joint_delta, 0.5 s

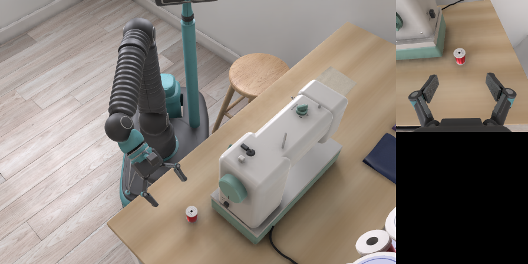R joints 3 -9 106 47 55 -65, 545 114 57, 54 57 -62, 70 -71 -5, 96. Torso joints 67. Camera 1099 227 1068, -60 -3 -80, 0 100 -4

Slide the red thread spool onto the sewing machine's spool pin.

R511506529602490361500
